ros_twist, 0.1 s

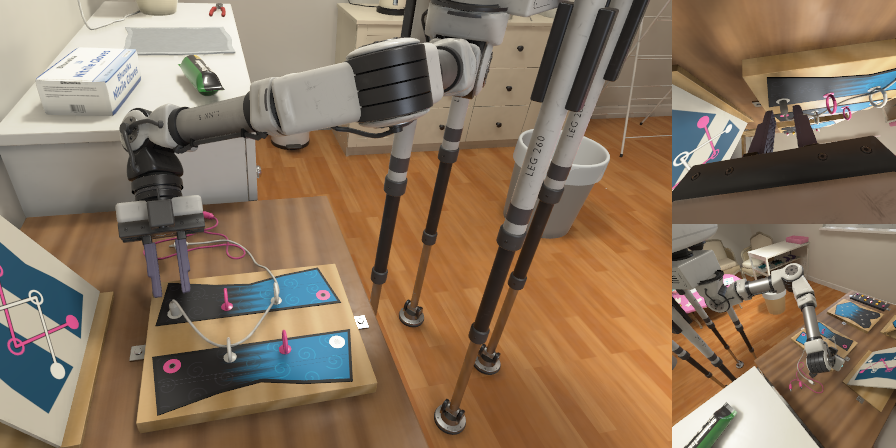R 801 -89 54, 37 62 -69, -87 48 -3, 26. Base. Camera 1027 369 505, -64 -50 -58, -65 76 6

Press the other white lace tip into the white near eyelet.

twist: {linear: {x: -0.039, y: -0.048, z: 0.064}, angular: {x: -0.66, y: -0.14, z: 0.40}}
gripper: {position: 0.026}
cmd_vel: {linear: {x: 0.000, y: 0.000}, angular: {z: 0.00}}
